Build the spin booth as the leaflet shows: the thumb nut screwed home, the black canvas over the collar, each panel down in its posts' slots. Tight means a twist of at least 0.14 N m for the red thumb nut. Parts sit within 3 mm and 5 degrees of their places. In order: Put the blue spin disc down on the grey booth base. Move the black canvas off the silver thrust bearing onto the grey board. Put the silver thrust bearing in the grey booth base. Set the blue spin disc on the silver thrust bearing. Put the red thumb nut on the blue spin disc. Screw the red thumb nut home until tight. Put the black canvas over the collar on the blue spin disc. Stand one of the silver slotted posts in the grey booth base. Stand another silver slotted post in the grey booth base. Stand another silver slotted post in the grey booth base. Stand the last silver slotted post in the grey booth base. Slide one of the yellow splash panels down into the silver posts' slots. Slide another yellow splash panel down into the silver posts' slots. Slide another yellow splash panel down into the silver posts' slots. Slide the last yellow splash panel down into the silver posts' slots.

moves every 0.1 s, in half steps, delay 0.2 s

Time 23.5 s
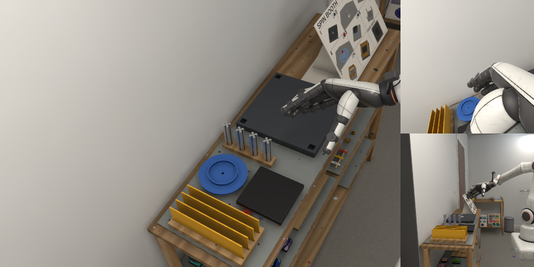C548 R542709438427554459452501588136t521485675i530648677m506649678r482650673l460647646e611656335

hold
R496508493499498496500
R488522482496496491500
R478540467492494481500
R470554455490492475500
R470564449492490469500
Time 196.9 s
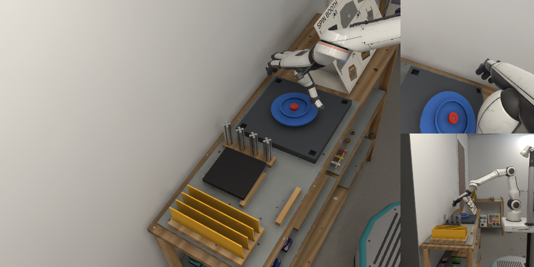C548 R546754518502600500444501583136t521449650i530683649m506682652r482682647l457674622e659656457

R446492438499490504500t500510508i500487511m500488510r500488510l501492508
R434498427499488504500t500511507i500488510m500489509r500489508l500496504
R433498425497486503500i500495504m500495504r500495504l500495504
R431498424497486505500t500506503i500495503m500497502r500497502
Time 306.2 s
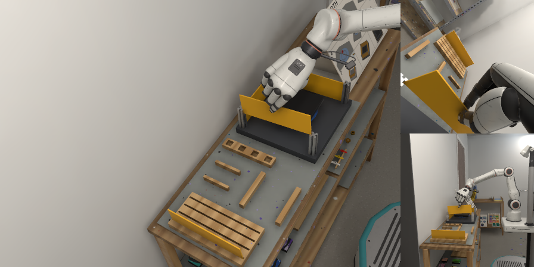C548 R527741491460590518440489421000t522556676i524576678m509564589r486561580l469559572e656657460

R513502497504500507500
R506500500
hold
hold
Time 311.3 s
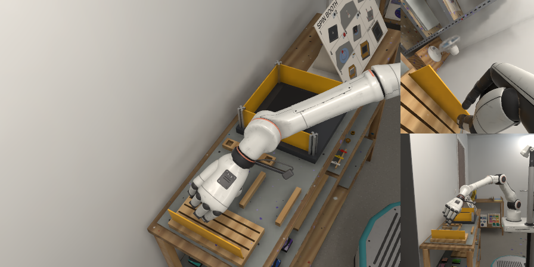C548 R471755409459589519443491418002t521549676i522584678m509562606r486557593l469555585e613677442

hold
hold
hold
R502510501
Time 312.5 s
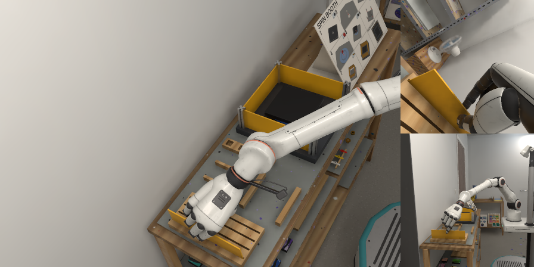C548 R467766403457588518444490418002t521549676i522584678m509562606r486557593l469555585e608682439

hold
R503498503t500502500i500498500
R505498505t500504500i500496500
hold
R504492501t500504500i500496500
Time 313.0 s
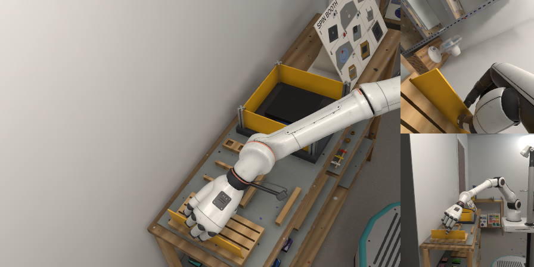C548 R467767403457588518444490418001t521550676i522583678m509562606r486557593l469555585e608683439

R506474502t500503500i500496500
R505452503t500503500i500496500
R505424505t500504500i500495500
R505408503i501496499m500500499
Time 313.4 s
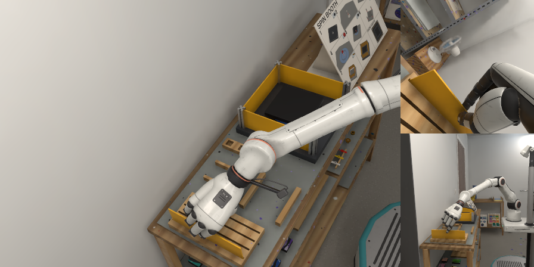C548 R467763403457588518444490418000t521554676i523578678m509562606r486557593l469555585e609682440

R505396503t501509497i502490496m500500496r500500497l501501497
R511394507500502500500t502516494i503483493m500499495r500500496l501501496
R529406522500510500500t502517494i503483494m500500495r500500496
R549420542500520500500m500500495r500500496l501501496
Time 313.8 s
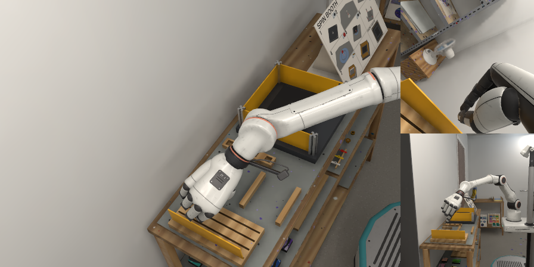C548 R468743404456588518444489418000t521558676i524574678m509562603r486557592l470556583e612678441

R566452556501528498500m500500495r499500496
R576480567501534498500m500500496r499500496l501501497
R579496568501534498500m500500496r500501496l500501497
R583500571501534498500m500500496r500501496l500501497
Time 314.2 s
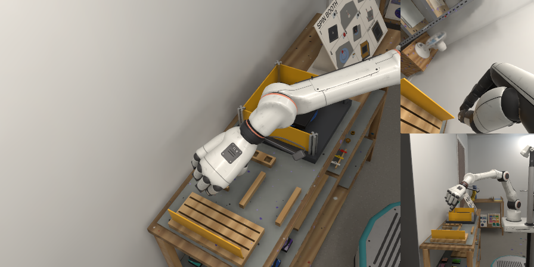C548 R479729414460588525431489428000t521558676i524573678m509561597r486557587l470557578e624669443

R583500571501536498500m500500496r500501496l500501497
R582500573501536496500m500501497r500501497l500501497
R580500573501536496500m500501497r500501497
R580502573501536496500m500502498r499502498
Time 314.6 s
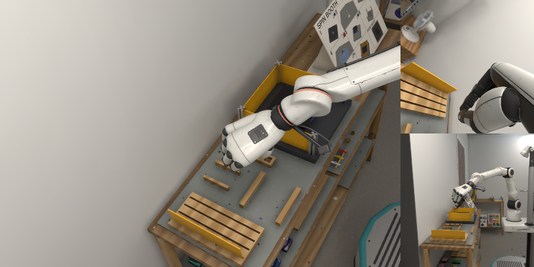C548 R497729430467589532415488449000t522558676i524573678m509562592r486558582l469559574e643660447

R580502573501536496500l500500499
R578500572501536496500r499502499
R578500572503536497500
R578502572503534497500
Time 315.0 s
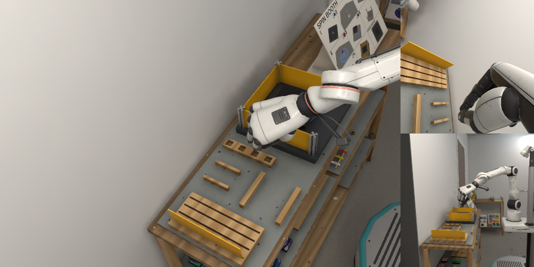C548 R514729446478590539404488473000t522558676i524573678m509564589r486560580l469559572e659656450

R578502572501536496500
R578502574501536496500
R580502574501536496500
R582502575501536496500
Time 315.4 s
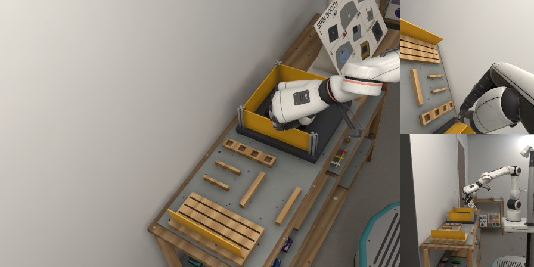C548 R532729462488590542401488499000t522558676i524573678m509564589r485561579l469559572e672655452

R579502576502536494500
R578502574500536494500
R579502576499536496500
R578502574501536496500
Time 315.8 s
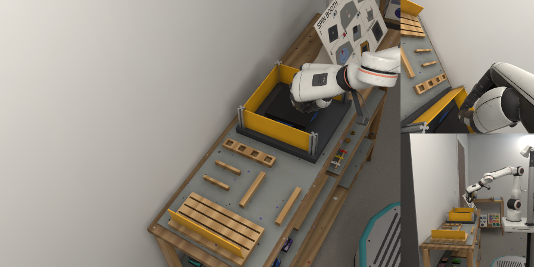C548 R549729478501590543404489525000t522558676i524573678m509564589r485561579l469559572e684656452

R578502574501536496500
R569502568501532496500
R554510553501524496500
R533516531503514497500
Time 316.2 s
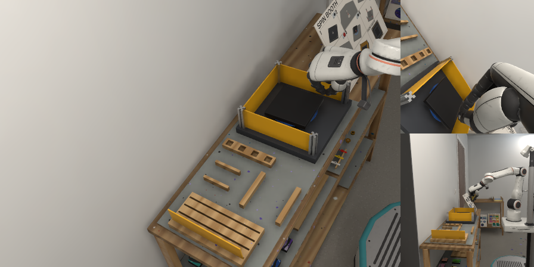C548 R567729493512591540413490549000t521558676i524573678m509564589r485561579l469559572e692657451

R517514515503508497500
hold
R502500501
R502500501501500498500
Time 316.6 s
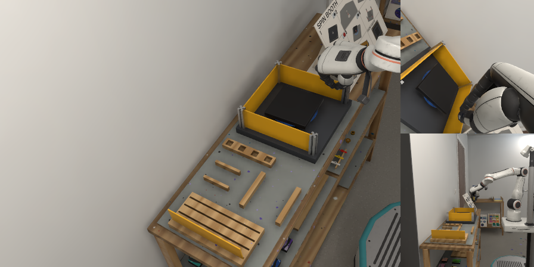C548 R573731499516591539418490557000t521558676i524573678m509564589r485561579l469559572e695658449

hold
R498500499
R487504486500494500500t501509496i501491496m500500503r500499502l501499502
R471508470500486500500t500497499i499504499m500499506r500498505l501498504
